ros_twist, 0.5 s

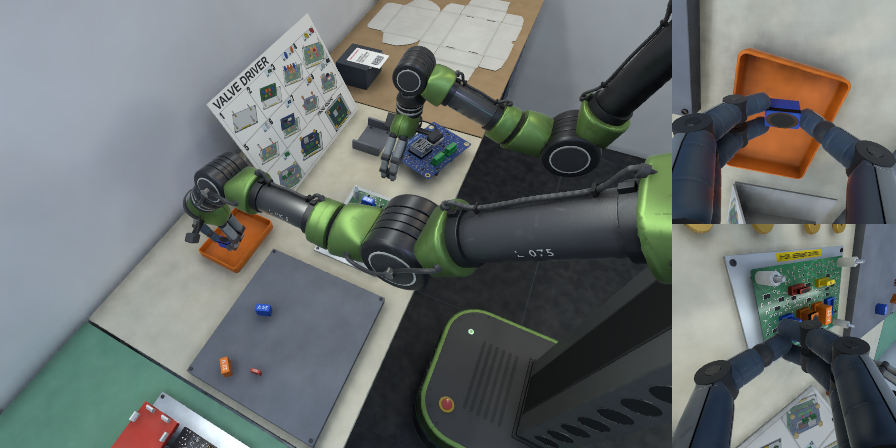R 498 -107 71, 0 64 -77, 0 77 64, 0, tips 0 -2 141, 12 3 145, -12 3 145. L 764 207 39, 0 0 -100, 99 17 0, 22, tips 0 20 144, 12 -20 146, -12 -20 146. Base. Camera 283 507 766, 30 -50 -81, -88 -46 -5

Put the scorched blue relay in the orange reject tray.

right_twist: {linear: {x: 0.000, y: 0.000, z: 0.000}, angular: {x: 0.00, y: 0.00, z: 0.00}}
right_gripper: {position: 0.000}
right_thumb: {thumb_x: 0.000, thumb_y: -0.038, thumb_z: 0.024}
right_index: {index_x: 0.000, index_y: 0.030, index_z: 0.017}
right_middle: {middle_x: 0.000, middle_y: 0.030, middle_z: 0.017}
left_twist: {linear: {x: 0.000, y: 0.001, z: -0.038}, angular: {x: 0.00, y: 0.00, z: 0.00}}
left_gripper: {position: 0.007}
left_thumb: {thumb_x: 0.000, thumb_y: 0.000, thumb_z: 0.000}
left_index: {index_x: 0.000, index_y: 0.000, index_z: 0.000}
left_middle: {middle_x: 0.000, middle_y: 0.000, middle_z: 0.000}
cmd_vel: {linear: {x: 0.000, y: 0.000}, angular: {z: 0.000}}
